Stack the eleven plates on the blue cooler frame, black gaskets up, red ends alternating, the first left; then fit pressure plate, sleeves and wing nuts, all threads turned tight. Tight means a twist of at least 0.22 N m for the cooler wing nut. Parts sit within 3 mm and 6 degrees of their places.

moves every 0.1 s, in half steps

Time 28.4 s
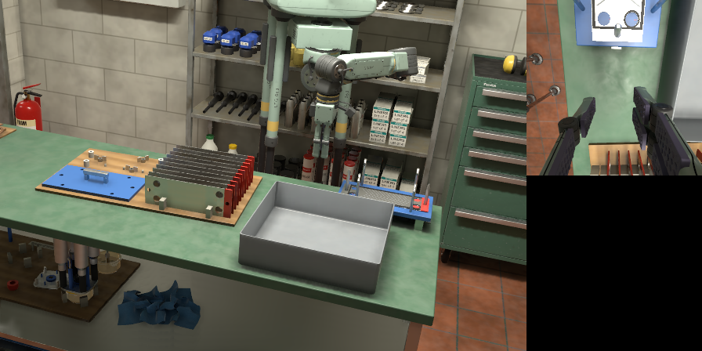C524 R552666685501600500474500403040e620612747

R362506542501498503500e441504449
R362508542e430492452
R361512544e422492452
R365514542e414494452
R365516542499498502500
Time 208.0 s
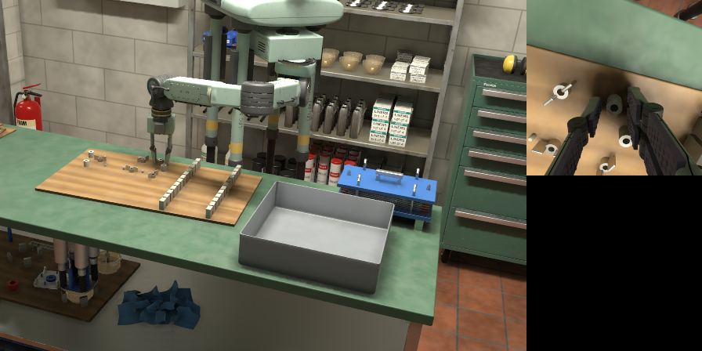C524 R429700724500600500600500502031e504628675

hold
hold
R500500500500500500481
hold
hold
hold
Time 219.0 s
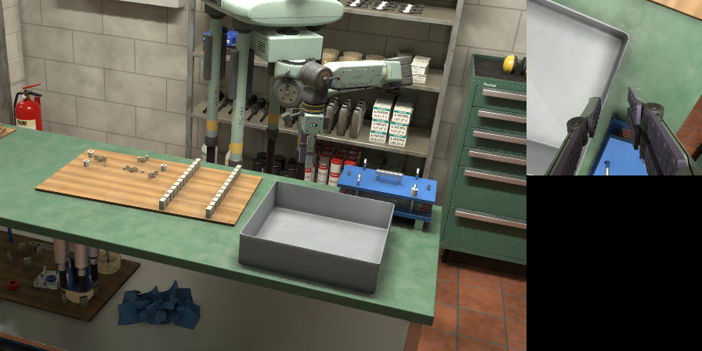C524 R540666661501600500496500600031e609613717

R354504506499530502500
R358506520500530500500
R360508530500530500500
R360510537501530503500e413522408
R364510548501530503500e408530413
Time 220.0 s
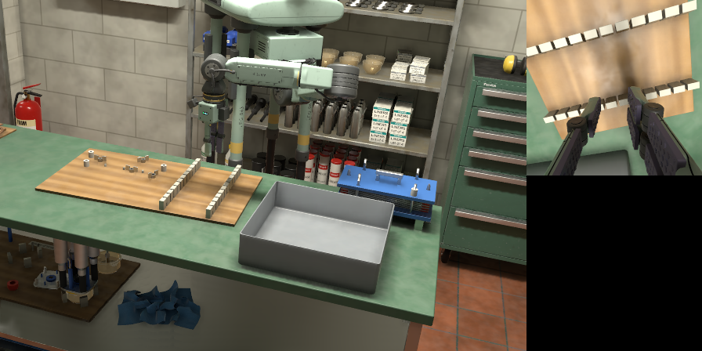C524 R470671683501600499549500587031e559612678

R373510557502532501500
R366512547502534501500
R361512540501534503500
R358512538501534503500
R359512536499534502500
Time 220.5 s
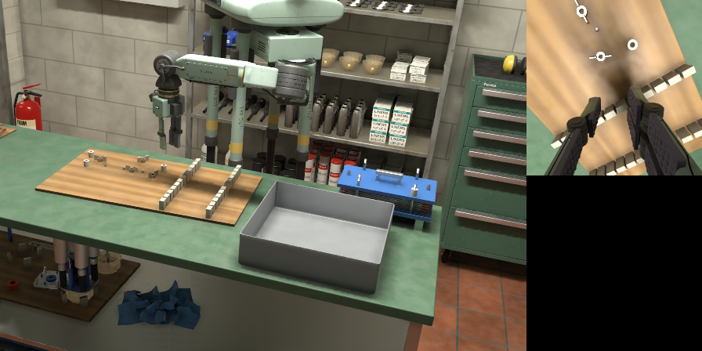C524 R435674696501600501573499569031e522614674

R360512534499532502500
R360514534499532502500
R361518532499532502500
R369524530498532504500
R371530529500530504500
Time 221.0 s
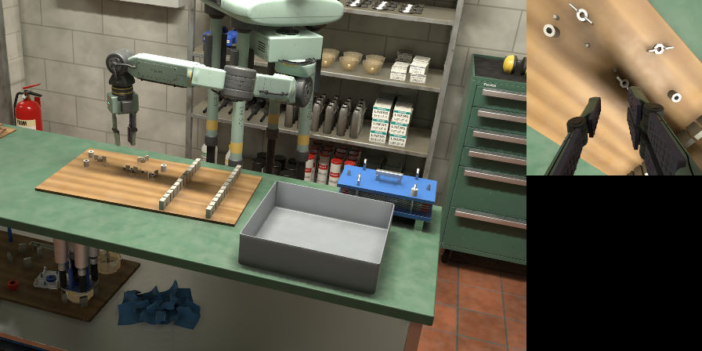C524 R400678706502600500589498545031e487621686

R377538528500528504500
R382544526499526502500
R404546519499522502500
R427546513498518504500
R457540504498510504500
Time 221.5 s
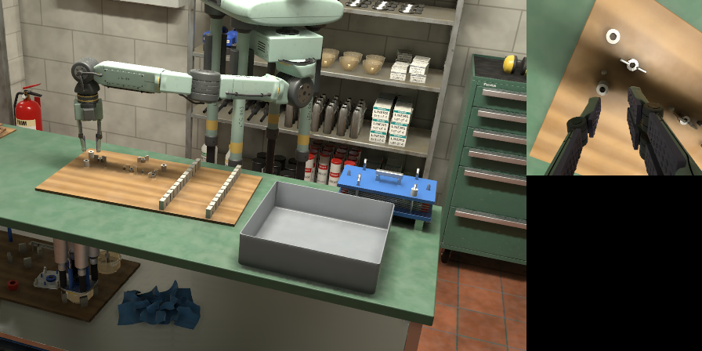C524 R375688712502600501597498526031e463631706

R480528499499504502500
hold
hold
R499500497499500502500
hold
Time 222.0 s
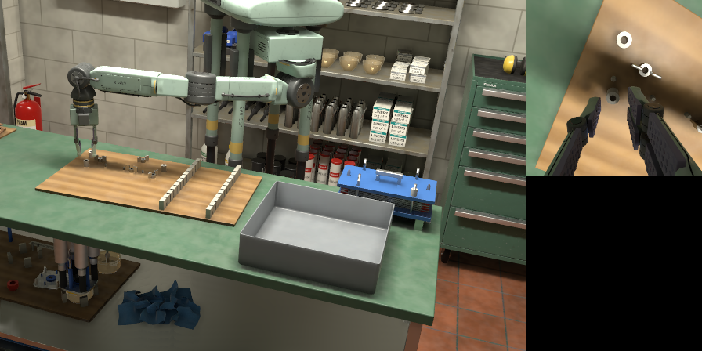C524 R371692713501600500597499523031e461633708

R501502498
R501508498
R498516499
R498526499
R498534499
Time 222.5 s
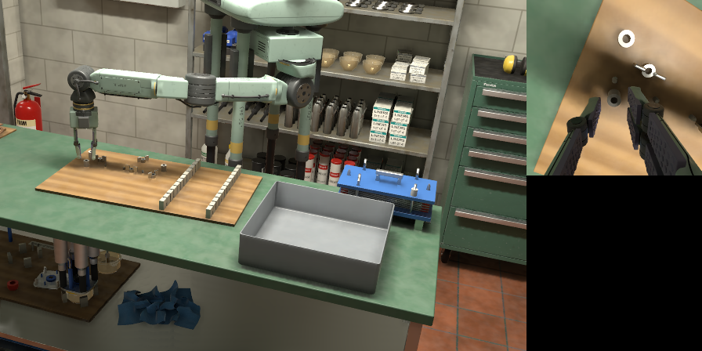C524 R370696712500600500597500523031e460635708

R500530500
R500522500
hold
hold
hold
R500500500500500500480
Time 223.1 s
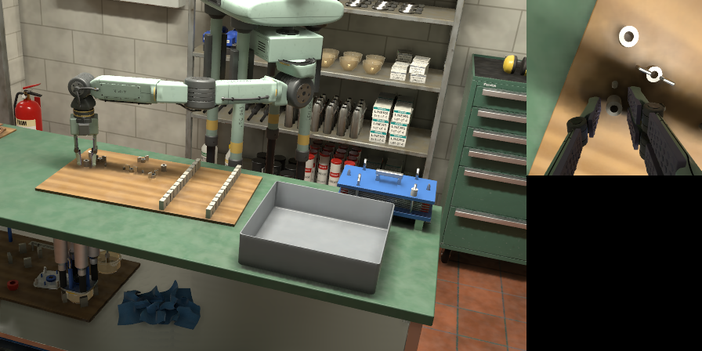C524 R370700712500600500597500523031e460637708

hold
hold
hold
hold
hold
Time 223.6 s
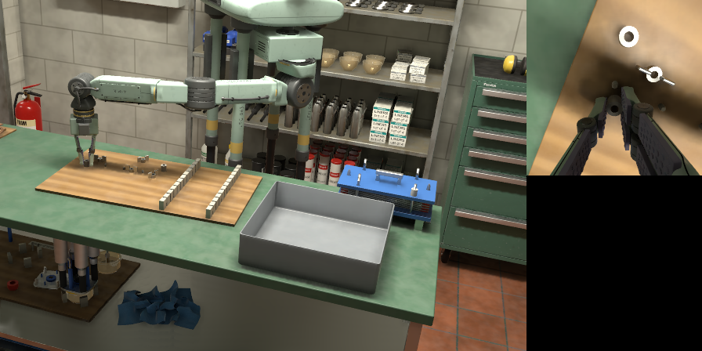C524 R370700712500600500597500523016e460637708

hold
hold
R500490500
R498472499
R498456499
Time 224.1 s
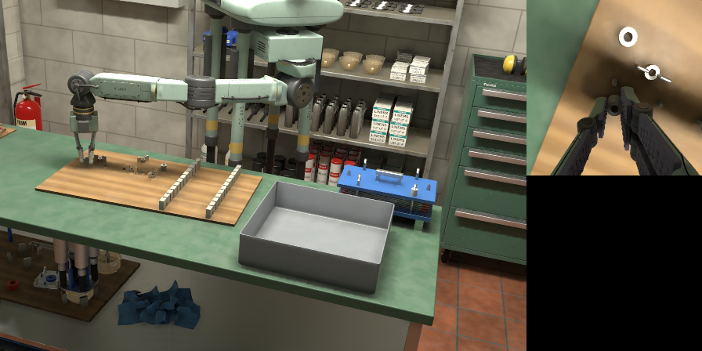C524 R370698712501600500597500523015e460636708

R500450500
R502460501
R500480500
hold
hold
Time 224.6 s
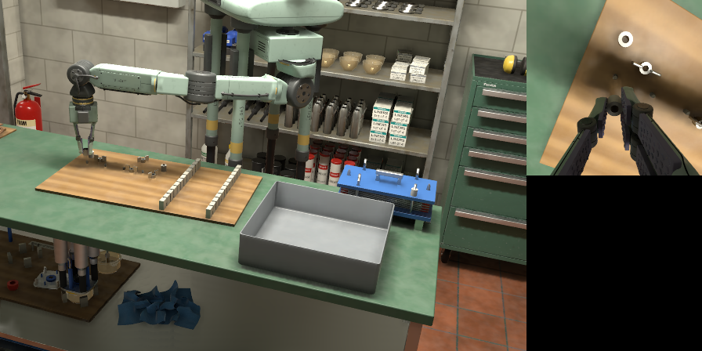C524 R370690712500600500597500523015e460632709

hold
R519490499499496502500
R541476495499492502500
R575456490502488501500
R603444489503482499500
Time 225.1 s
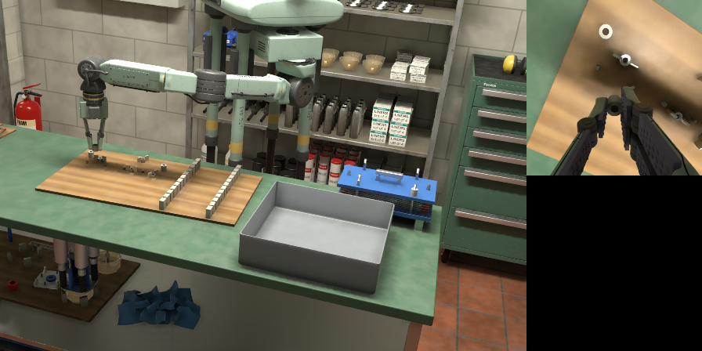C524 R381684711499600500596501529015e468628700

R625438487501478498500
R635442485501476498500
R643456483501474498500
R647472483503474499500
R651482485504474497500
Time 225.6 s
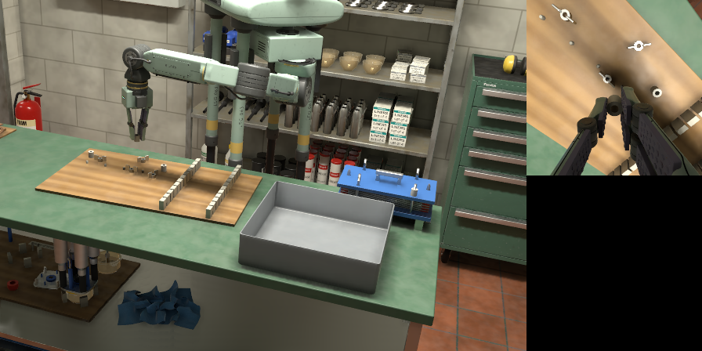C524 R412674708498600499588502547015e499617680

R653486484502474496500
R654488482502472496500
R648488477502472496500
R643486460501470498500
R636486445501470498500
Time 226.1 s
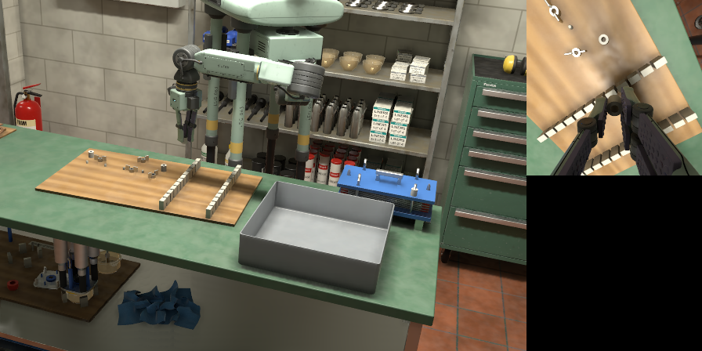C524 R454670701498600499572502569015e537612674

R625486426501470498500
R622486415502470496500
R624488412501472498500
R625488417501474498500
R632488423501476498500
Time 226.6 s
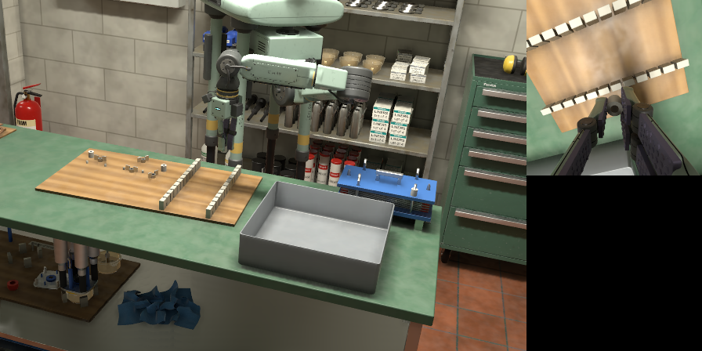C524 R485667680499600500554500584015e573614682

R634488431499478497500
R640490445498478499500
R644492459498478499500
R648492468501480498500
R648492477501482498500e586498607
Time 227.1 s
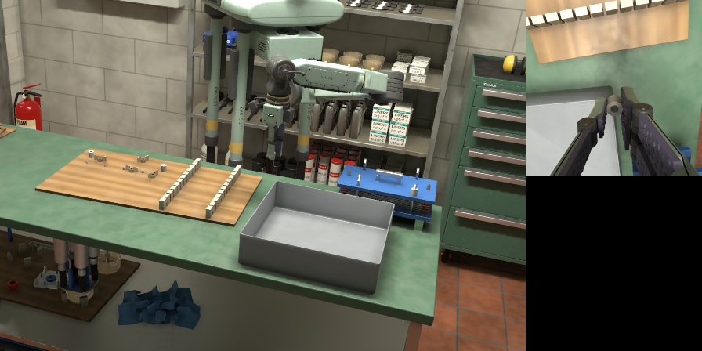C524 R518665669499600500539501592015e601620702

R649492488501482498500e579492619
R650490503499480497500
R647490517499480497500e558492630
R644490527501480498500e546486635
R642490539501478498500e537496635
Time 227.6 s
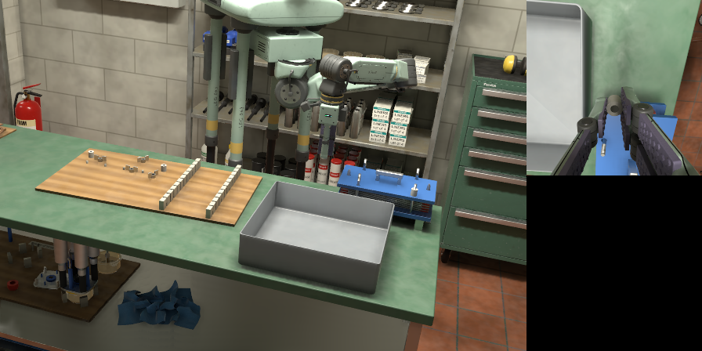C524 R556662671499600500522501598015e618619735

R635490549500478500500e521490636
R626490558500476500500e510488634
R617490565501474498500e502496624
R596500558501478498500e500514598
R571514545501484498500
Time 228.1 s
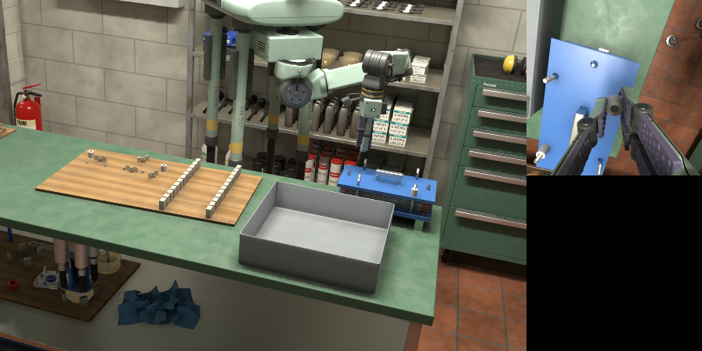C524 R589661687499600499500501600015e621619767

R541520526501490498500
R517518511
R504512502
hold
hold
hold
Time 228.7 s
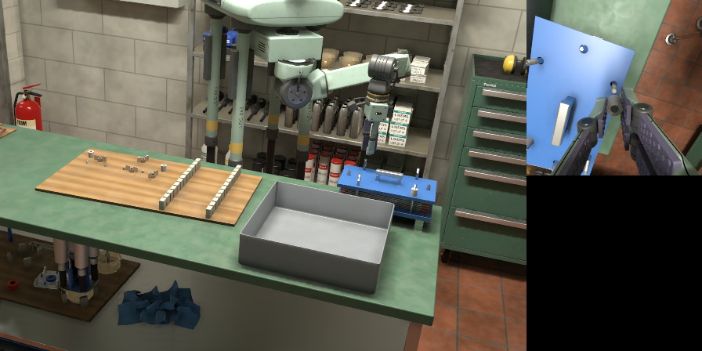C524 R593664689500600500497500600015e621622773

R496504500
R494506499
R492510498
R492510498
R494514499
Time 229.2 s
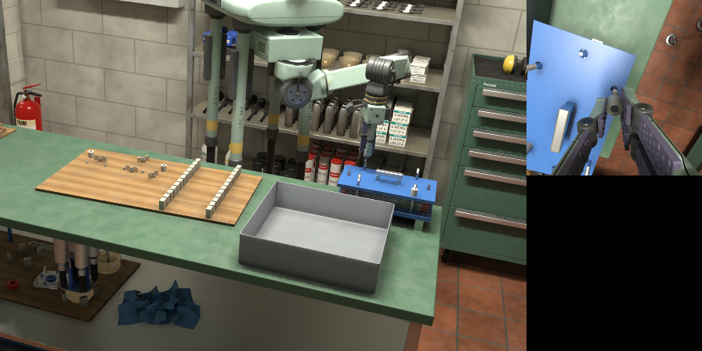C524 R591666689500600500497500600015e621622772

R497518501
R500522500
R500524500
R500526500
R500526500
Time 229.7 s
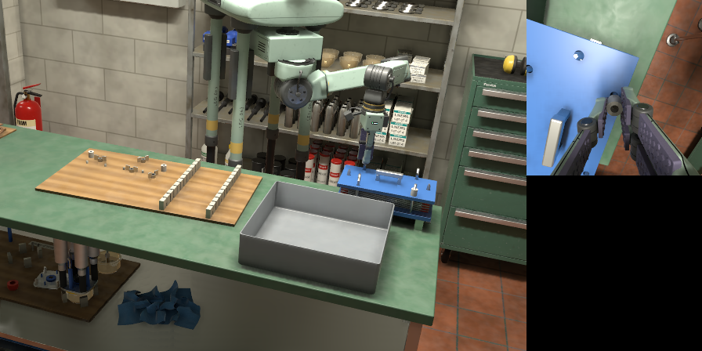C524 R591672689500600500497500600015e622625772

R500518500
R497510501
R499504502
R501504503
R502504501
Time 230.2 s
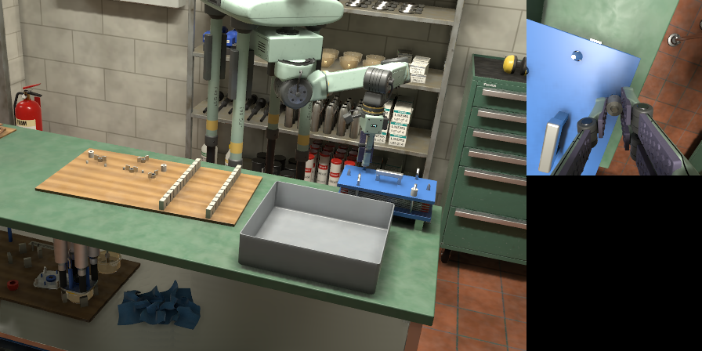C524 R591674689500600499497501600015e622626773

R503506499
hold
R499502497
R498502499
R497504501
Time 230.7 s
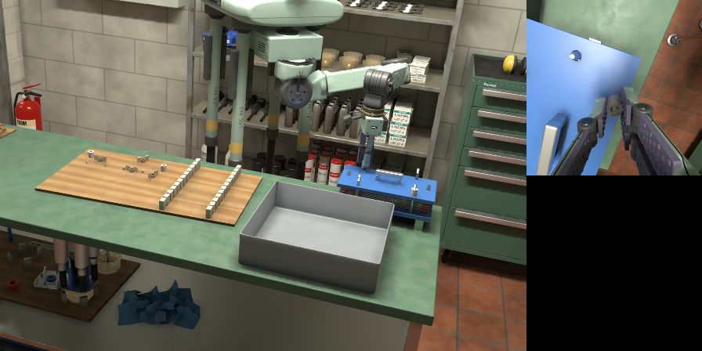C524 R591675689500600500497500600015e622627772

R499510502
R500514500500500500515
R500512500
hold
R500500500
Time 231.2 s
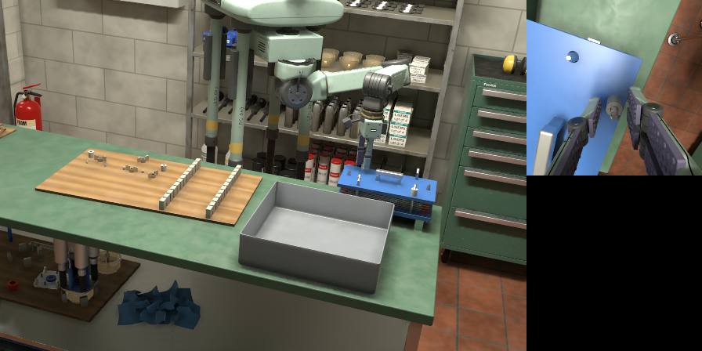C524 R591677689500600500497500600030e622628773

hold
hold
R500496500
R500478500
R500458500
R500446500
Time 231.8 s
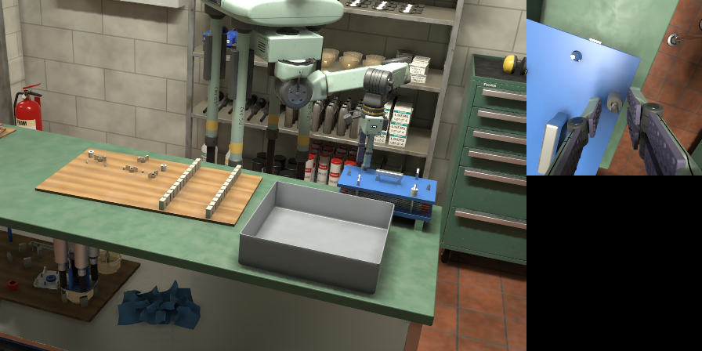C524 R591673689500600500497500600030e622626773

R500446500
R500466500
hold
hold
hold
hold
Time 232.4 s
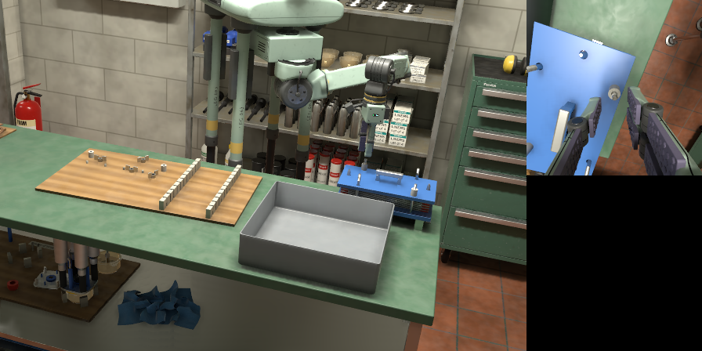C524 R591665689500600500497500600030e621622772

R482500486500508500500
R461500470500516500500
R431502450500526500500
R404502438502534501500
R377502433502538501500
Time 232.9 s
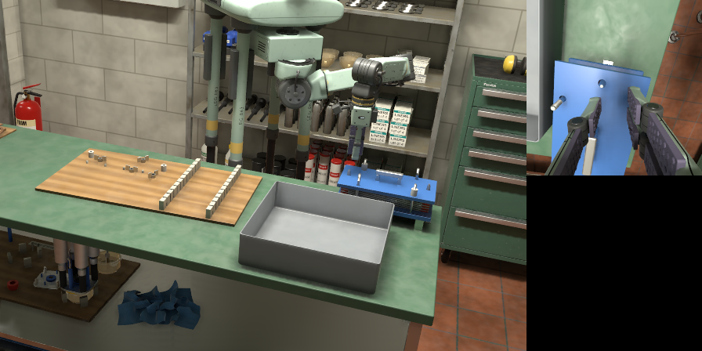C524 R577665680500600500515500599030e622620757

R370502438500536500500
R360502448498534499500
R356502460497532501500
R353502474499530502500
R352502485499528502500
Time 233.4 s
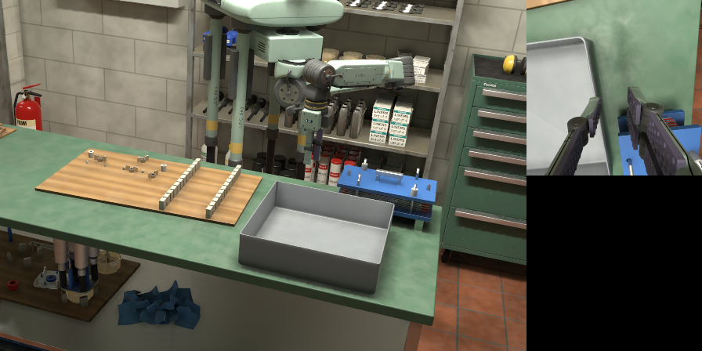C524 R542666667501600501543499590030e612615723

R352504498499528502500
R349508511499528502500
R352510523499526502500e412508392
R358512533499526502500e407518398
R361514544501526503500
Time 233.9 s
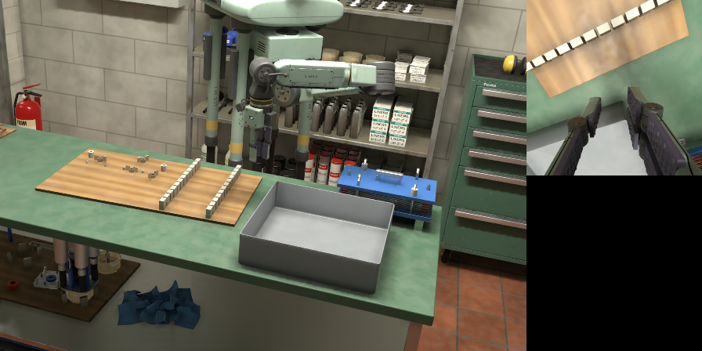C524 R504668671501600500563499577030e590613695

R364514555499528502500
R368512566499530502500
R371514577499532502500e375512436
R381516584501534503500e375532441
R388518592501538503500e370528454
